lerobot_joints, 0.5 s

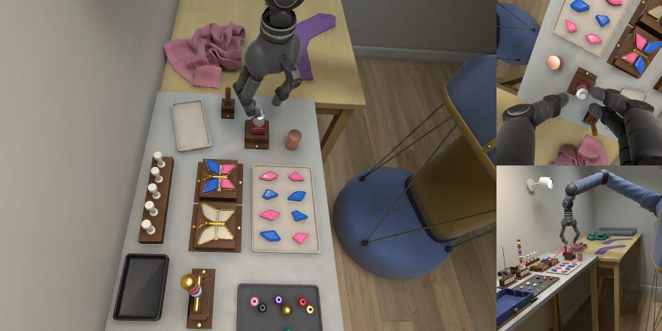R joints 123 28 -115 108 -72 24 156, 724 -103 134, 0 0 -100, 98 21 0, 34, tips 0 -29 177, 15 28 178, -15 28 178. Torso joints 543. Camera 873 327 637, -14 -47 -87, -98 18 6
{"j1.pos": 122.5, "j2.pos": 28.0, "j3.pos": -115.5, "j4.pos": 108.4, "j5.pos": -72.5, "j6.pos": 23.8, "j7.pos": 155.6, "grip.pos": 22, "thumb_x.pos": 0.0, "thumb_y.pos": -29.1, "thumb_z.pos": 176.8, "index_x.pos": 15.2, "index_y.pos": 27.8, "index_z.pos": 177.9, "middle_x.pos": -15.2, "middle_y.pos": 27.6, "middle_z.pos": 178.0, "t1.pos": 542.9}

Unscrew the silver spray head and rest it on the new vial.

{"j1.pos": 121.7, "j2.pos": 28.3, "j3.pos": -114.9, "j4.pos": 108.0, "j5.pos": -73.0, "j6.pos": 22.8, "j7.pos": 162.5, "grip.pos": 23, "thumb_x.pos": 0.0, "thumb_y.pos": -29.4, "thumb_z.pos": 176.9, "index_x.pos": 15.2, "index_y.pos": 28.1, "index_z.pos": 178.7, "middle_x.pos": -15.2, "middle_y.pos": 27.8, "middle_z.pos": 178.5, "t1.pos": 543.0}
